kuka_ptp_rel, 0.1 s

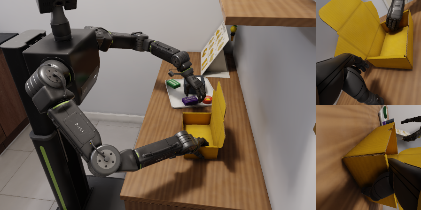R joints 43 28 -57 76 70 -41 -75, 600 -76 18, 54 1 -84, -3 100 0, 5, tips 11 29 104, 17 46 104, 3 47 105, -10 48 102, -24 47 91. L joints 58 56 -68 100 68 -50 3, 554 214 124, 4 2 -100, -78 63 -2, 71, tips 13 2 104, 18 -82 105, 4 -81 105, -10 -81 102, -23 -82 89. Torso joints 753. Base. Camera 526 -858 801, -12 82 -56, 99 13 -2

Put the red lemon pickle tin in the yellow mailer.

R: PTP_REL {A1 -0.74, A2 0.98, A3 0.06, A4 1.66, A5 -0.76, A6 0.23, A7 1.17}
R: GRIP(0.0)
R: SET_index({index_x 0.1, index_y -0.1, index_z -0.9})
R: SET_middle({middle_x -0.2, middle_y -0.2, middle_z -1.0})
R: SET_little({little_x 0.7, little_y 1.3, little_z 0.5})
L: PTP_REL {A1 -0.31, A2 0.82, A3 0.70, A4 -1.81, A5 -0.37, A6 0.36, A7 1.57}
